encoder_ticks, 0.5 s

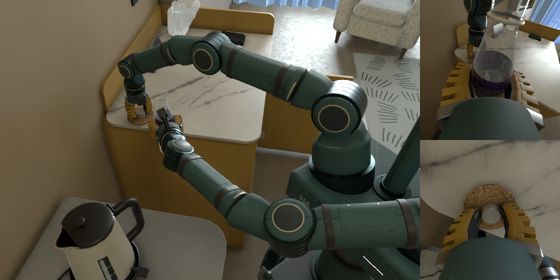R joints 63 60 -5 43 -5 59 -149, 345 -789 22, 0 0 -100, -100 7 0, 38. L joints -25 113 77 53 -39 25 -69, 358 -545 150, -29 -93 -25, -95 30 0, 51. Torso joints 111. Camera 690 186 849, -40 -59 -70, -83 56 0
2765,2729,1989,2533,1996,2725,351,38,1763,3339,2919,2652,1602,2333,1264,51,111

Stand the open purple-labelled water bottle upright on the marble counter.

2745,2631,1983,2616,1993,2741,386,47,1764,3337,2918,2654,1602,2332,1265,42,111
